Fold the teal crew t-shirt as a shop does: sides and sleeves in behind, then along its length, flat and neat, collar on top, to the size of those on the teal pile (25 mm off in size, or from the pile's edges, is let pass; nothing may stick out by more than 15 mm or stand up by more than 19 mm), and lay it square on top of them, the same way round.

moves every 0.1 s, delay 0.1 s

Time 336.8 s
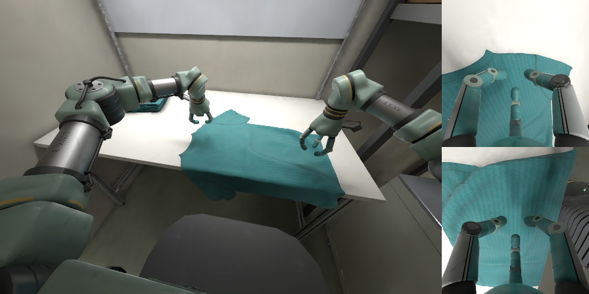C544 R591603356500600499427499432035t500474647i522513646m478513646e618553292 L478603409499590544498456590036t500526646i522487646m478488646e429544332

R493501517501513500500 L500502530506503501500
R494500513501510500500 L500501524505503500500
R496500509500506500500 L499500517
R497499506500504499500 L499499510502501500500
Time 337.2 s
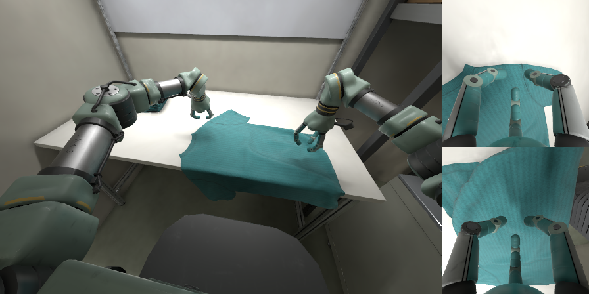C544 R589603362500600500418499442036t500474647i522513646m478513646e613554295 L478604419500587549501451587036t500526646i523487647m477488646e435547333

L500499505
L500499501
L500499499501500500500
hold
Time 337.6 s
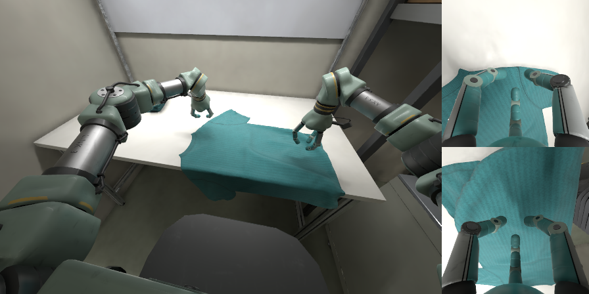C544 R589603363500600499418500443036t500474647i522513646m478513646e612554296 L479604420500587550501450587036t500526646i523487647m477488646e436548334

hold
hold
B502498500
B509494500
B518488500
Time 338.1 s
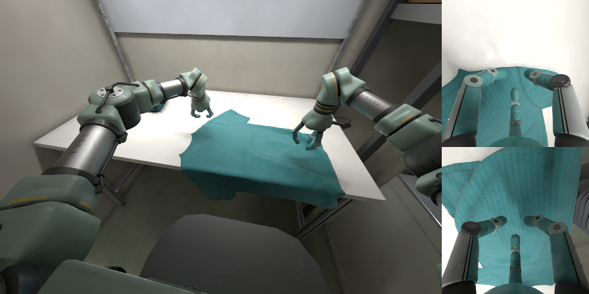C544 R589603363501600500418501443036t500474647i522513646m478513646e613554297 L479603420501586550501450586036t500526646i523487647m477488646e437548335

B528481500
R503503502500500501500 B537474500
B544470500
R502500499 B547468500
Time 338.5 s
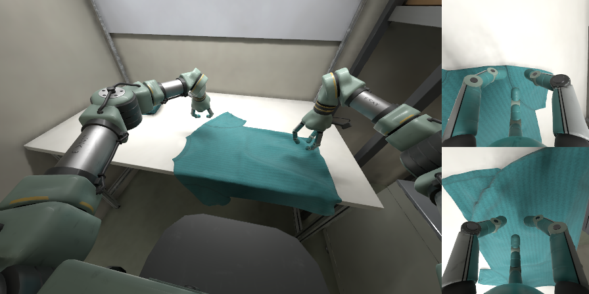C544 R589604363500600500418500443036t500474647i522513646m478513646e612554297 L479604421500587550501450587036t500526646i523487647m477488646e437548334

B549467500
B548467500
B546468500
B540472500
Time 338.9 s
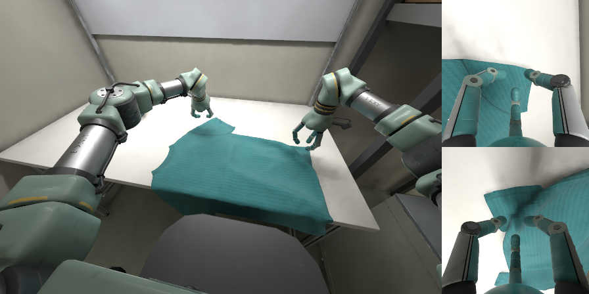C544 R589604363500600500418500443036t500474647i522513646m478513646e612554296 L478604420500587550501450587036t500526646i523487647m477488646e435548333

B534477500
B525483500
B515490500
hold
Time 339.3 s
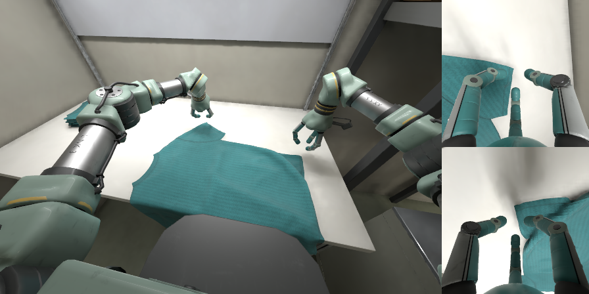C544 R588604362500600500418500443036t500474647i522513646m478513646e612554295 L478604419500587550501450587036t500526646i523487647m477488646e434548333

hold
hold
hold
hold
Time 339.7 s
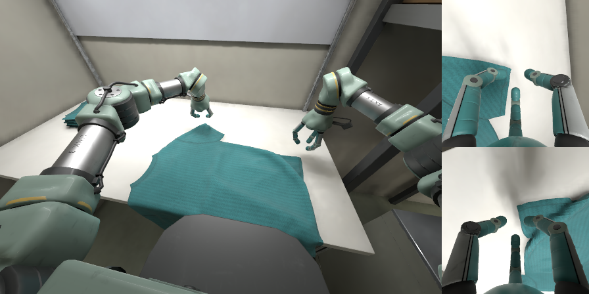C544 R589603363500600500418500443036t500474647i522513646m478513646e613554297 L479603420500586550501450586036t500526646i523487647m477488646e436548334

hold
hold
hold
hold
